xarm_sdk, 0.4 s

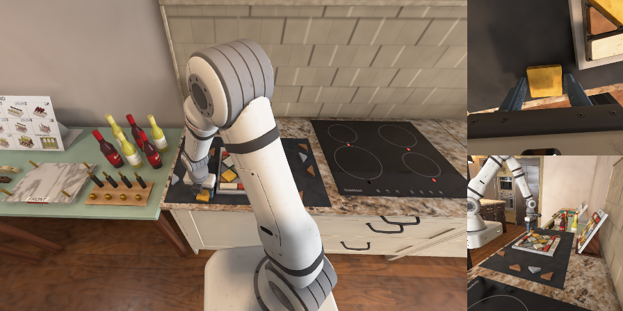R 397 236 932, 0 0 -100, -26 -97 0, 58. Base. Camera 2 144 1603, 66 -5 -75, -8 -100 0
arm.set_servo_cartesian([397.0, 236.1, 931.7, 180.0, -0.3, -15.1])
arm.set_gripper_position(449)
base.move(0.0, 0.0, 0.0)

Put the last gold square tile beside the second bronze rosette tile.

arm.set_servo_cartesian([397.5, 236.3, 931.8, 180.0, -0.3, -15.1])
arm.set_gripper_position(140)
